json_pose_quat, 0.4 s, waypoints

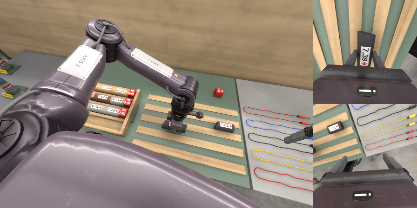R 410 -369 257, 0 0 -100, -1 -100 0, 110. L 382 51 61, 0 0 -100, -98 -21 0, 47. Base. Head 26 57. Camera 120 29 652, 49 24 -84, 43 -90 0
{"right": {"position": [0.410, -0.369, 0.257], "rotation": [0.000, -1.000, 0.004, 0.000], "gripper": 0.110}, "left": {"position": [0.382, 0.051, 0.061], "rotation": [0.001, 0.776, -0.630, -0.002], "gripper": 0.047}, "base": [0.000, 0.000, 0.000], "head": [0.450, 0.994]}

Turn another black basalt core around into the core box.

{"right": {"position": [0.408, -0.369, 0.257], "rotation": [0.005, -1.000, 0.000, 0.000]}, "left": {"position": [0.378, 0.083, 0.111], "rotation": [-0.002, 0.836, -0.549, -0.002], "gripper": 0.030}}
